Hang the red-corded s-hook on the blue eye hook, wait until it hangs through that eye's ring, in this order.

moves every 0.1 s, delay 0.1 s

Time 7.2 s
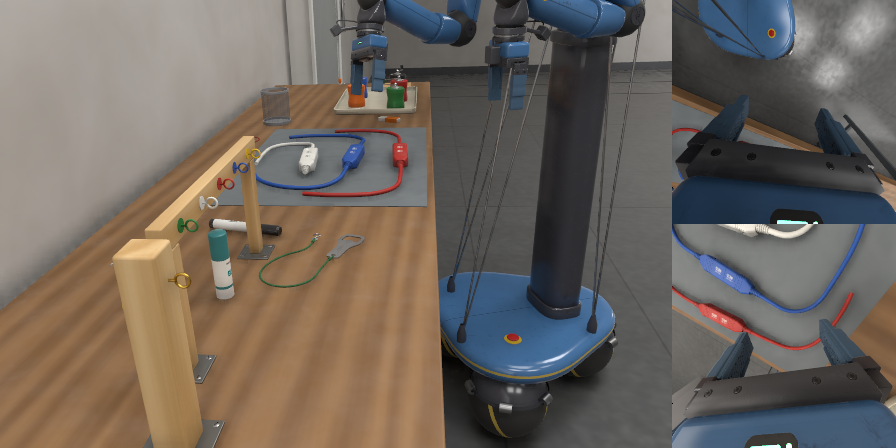C523 R512571623490595470454522586094e581541683 L586571574500600500518500402094e657530605

hold
B500503496
B501511487
B503522475
B504532463
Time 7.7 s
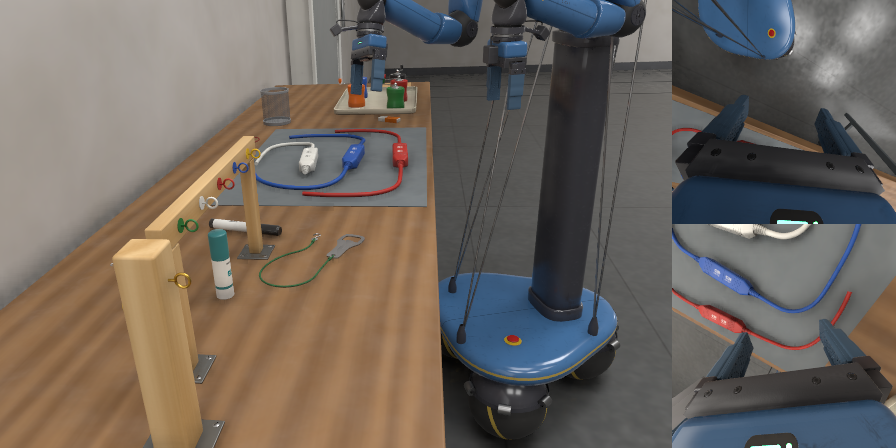C523 R512571623488595470458522588094e583541680 L583571572500600499514499401094e656530599

B506540453
B507547445
B508550440
B508551438
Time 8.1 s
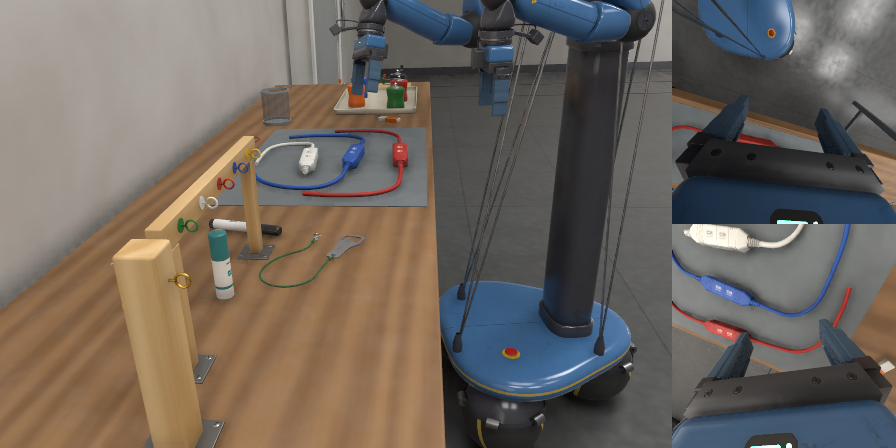C523 R510571621484595473473522594094e589541666 L572571558500600500498500400094e648530574

B508551439
B508548442
B507542448
B505535458
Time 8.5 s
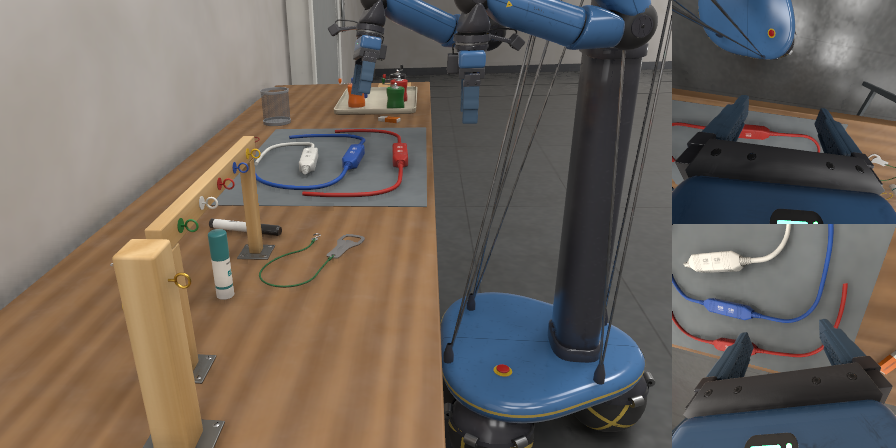C523 R508571620479595476490522597094e594541650 L557571547500600500480500402094e635530549

B503527469
B502517480
hold
hold
